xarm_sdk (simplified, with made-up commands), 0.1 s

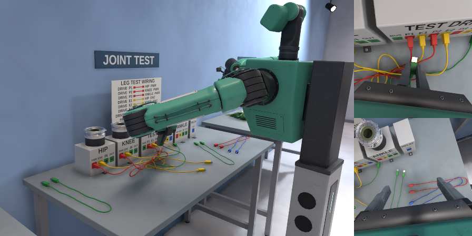R 552 -257 293, 37 1 -93, 0 -100 -1, 110. L 589 182 90, 38 -3 -93, -14 -99 -3, 14. Camera -418 1121 537, 67 -71 -22, -72 -70 4
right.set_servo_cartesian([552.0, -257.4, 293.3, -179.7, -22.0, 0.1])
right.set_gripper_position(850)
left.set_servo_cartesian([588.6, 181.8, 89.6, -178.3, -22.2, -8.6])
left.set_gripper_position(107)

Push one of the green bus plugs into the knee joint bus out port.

right.set_servo_cartesian([552.0, -257.4, 293.2, -179.7, -21.9, 0.1])
left.set_servo_cartesian([576.3, 241.7, 86.2, -178.9, -22.2, 2.1])
left.set_gripper_position(0)
